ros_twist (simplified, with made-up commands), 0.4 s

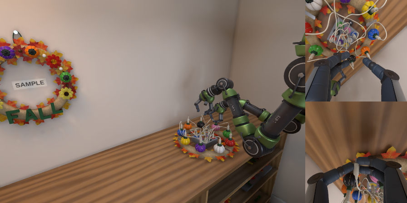R 636 -69 64, 17 29 -94, -99 4 -17, 6, tips 0 -13 128, 12 10 129, -12 12 130. L 568 164 233, 31 -9 -95, 83 52 22, 30, tips 0 24 145, 12 -23 146, -12 -23 146. Base. Camera -62 972 630, 79 -53 -31, -56 -83 -3

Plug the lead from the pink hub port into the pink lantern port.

right_twist: {linear: {x: -0.039, y: 0.039, z: 0.093}, angular: {x: 0.32, y: -0.47, z: -0.32}}
right_gripper: {position: 0.000}
right_thumb: {thumb_x: 0.000, thumb_y: 0.004, thumb_z: -0.001}
right_index: {index_x: 0.000, index_y: 0.000, index_z: 0.000}
right_middle: {middle_x: 0.000, middle_y: 0.000, middle_z: 0.000}
left_twist: {linear: {x: 0.025, y: -0.089, z: 0.038}, angular: {x: -0.45, y: 0.18, z: 0.09}}
left_gripper: {position: 0.031}
left_thumb: {thumb_x: 0.000, thumb_y: 0.000, thumb_z: 0.000}
left_index: {index_x: 0.000, index_y: 0.000, index_z: 0.000}
left_middle: {middle_x: 0.000, middle_y: 0.000, middle_z: 0.000}
cmd_vel: {linear: {x: 0.000, y: 0.000}, angular: {z: 0.000}}
